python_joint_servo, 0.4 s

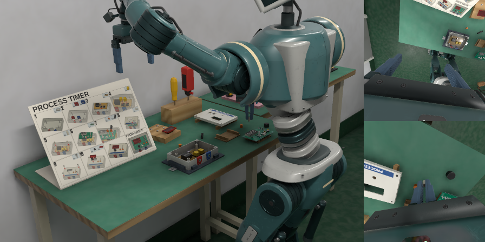R joints 61 64 -87 106 71 -72 100, 400 -307 44, 0 1 -100, -82 -57 0, 8. L joints 1 121 25 113 129 -98 33, 321 344 439, 0 0 -100, 0 -100 0, 110. Torso joints 449. Base. Camera -751 1198 818, 67 -64 -38, -71 -71 -4
right.servo_j([1.071, 1.109, -1.515, 1.854, 1.247, -1.257, 1.749])
right.gripper.move(0.008)
left.servo_j([0.022, 2.112, 0.429, 1.974, 2.250, -1.716, 0.569])
left.gripper.move(0.110)
torso.move(0.449)
base.move(0.000, 0.000, 0.000)

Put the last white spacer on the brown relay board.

right.servo_j([1.146, 0.939, -1.572, 1.990, 1.204, -1.359, 1.637])
right.gripper.move(0.000)
left.servo_j([0.022, 2.111, 0.428, 1.975, 2.249, -1.715, 0.570])
